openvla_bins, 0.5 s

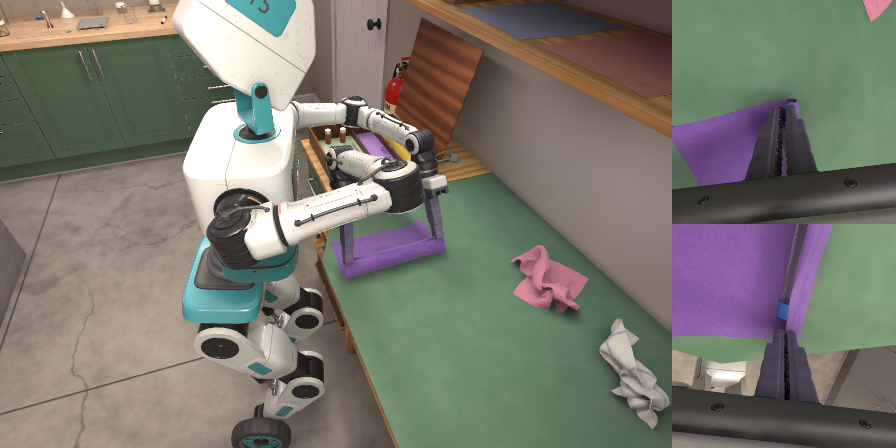R 32 88 1061, 7 98 19, 35 15 -93, 2. L 284 27 1129, 24 94 23, 24 17 -96, 6. Base. Camera 812, -1 -75 -66

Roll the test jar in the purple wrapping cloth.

126 129 139 112 130 123 0 126 129 139 112 131 126 8 128 128 128
